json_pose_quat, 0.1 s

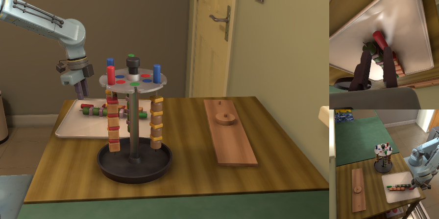R 337 377 62, 15 -7 -99, 46 89 1, 22. Base. Camera 471 -729 510, 11 90 -42, 99 -11 2
{"arm": {"position": [0.337, 0.377, 0.062], "rotation": [0.079, 0.235, 0.969, -0.015], "gripper": 0.022}, "base": [0.000, 0.000, 0.000]}

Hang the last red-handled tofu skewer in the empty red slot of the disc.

{"arm": {"position": [0.333, 0.379, 0.057], "rotation": [0.083, 0.149, 0.985, -0.017]}}
